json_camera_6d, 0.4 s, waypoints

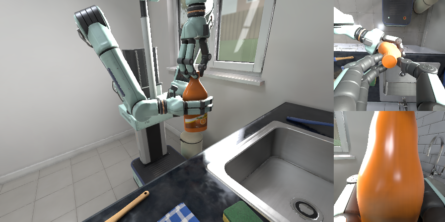R 173 -38 619, 99 -11 7, 11 40 -91, 0, tips 0 -13 173, 15 5 174, -15 6 174. L 108 -145 559, 6 91 41, 77 -31 56, 25, tips 0 27 176, 15 -25 178, -15 -16 177. Camera 1328, -7 -91 -42
{"right": {"position": [0.173, -0.038, 0.619], "rotation": [-0.072, -0.908, -0.413, 0.110, 0.405, -0.908], "gripper": 0.000, "thumb": [0.000, -0.013, 0.173], "index": [0.015, 0.005, 0.174], "middle": [-0.015, 0.006, 0.174]}, "left": {"position": [0.108, -0.145, 0.559], "rotation": [-0.632, -0.283, 0.721, 0.772, -0.308, 0.556], "gripper": 0.025, "thumb": [0.000, 0.027, 0.176], "index": [0.015, -0.025, 0.178], "middle": [-0.015, -0.016, 0.177]}}

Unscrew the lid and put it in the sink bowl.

{"right": {"position": [0.173, -0.039, 0.619], "rotation": [-0.053, -0.907, -0.417, 0.112, 0.410, -0.905], "gripper": 0.000, "thumb": [0.000, 0.005, 0.165], "index": [0.015, -0.009, 0.167], "middle": [-0.015, -0.008, 0.168]}, "left": {"position": [0.108, -0.148, 0.562], "rotation": [-0.978, -0.020, 0.207, 0.197, -0.414, 0.889], "gripper": 0.011, "thumb": [0.000, -0.002, 0.164], "index": [0.015, -0.001, 0.169], "middle": [-0.015, 0.002, 0.169]}}
